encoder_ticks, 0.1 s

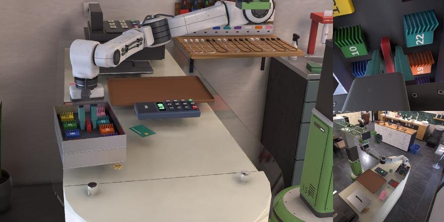R joints 3 76 -82 65 74 -91 144, 938 262 1074, 0 0 -100, -99 -13 0, 24. Torso joints 585. Base. Camera 964 1565 1660, -19 -90 -38, -98 19 3
2078,2915,1111,2791,2893,1012,3690,24,585,0,0,2048

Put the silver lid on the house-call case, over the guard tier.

2080,2916,1112,2794,2893,1011,3690,24,585,0,0,2048
